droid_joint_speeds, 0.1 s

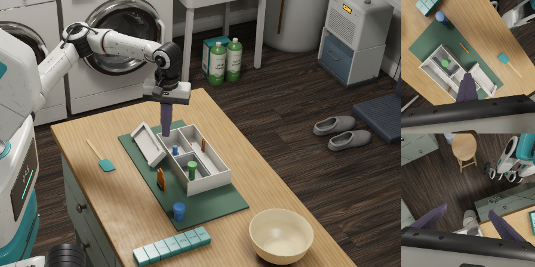R joints -2 122 20 91 123 -105 11, 360 -463 271, 0 0 -100, 0 100 0, 128. L joints 124 64 -111 96 -75 99 -63, 445 379 148, 0 0 -100, -100 6 0, 0. Torso joints 343. Base. Camera 571 -1143 1362, -1 78 -62, 100 5 5

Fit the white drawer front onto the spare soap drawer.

[0.00, 0.00, 0.00, 0.00, 0.00, 0.00, 0.00, 0.00, -0.07, 0.07, -0.06, -0.38, 0.09, 0.28, 0.12, 0.69, 0.000, 0.000, 0.000, 0.00]
